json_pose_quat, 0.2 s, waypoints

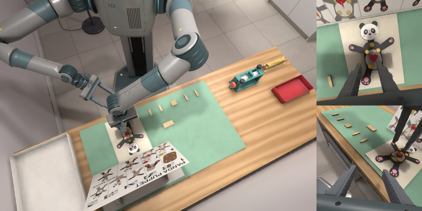R 488 -75 86, 24 73 -64, 95 -32 0, 70. L 631 22 88, 7 3 -100, 44 -90 0, 39. Base. Camera 893 181 1005, -39 0 -92, -4 100 1
{"right": {"position": [0.488, -0.075, 0.086], "rotation": [0.247, -0.735, -0.529, -0.344], "gripper": 0.070}, "left": {"position": [0.631, 0.022, 0.088], "rotation": [0.007, -0.974, -0.224, -0.038], "gripper": 0.039}, "base": [0.000, 0.000, 0.000]}

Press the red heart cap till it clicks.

{"right": {"rotation": [0.248, -0.735, -0.531, -0.340]}, "left": {"position": [0.595, 0.044, 0.122], "rotation": [0.025, -0.971, -0.205, -0.119], "gripper": 0.070}, "base": [0.000, 0.001, 0.000]}
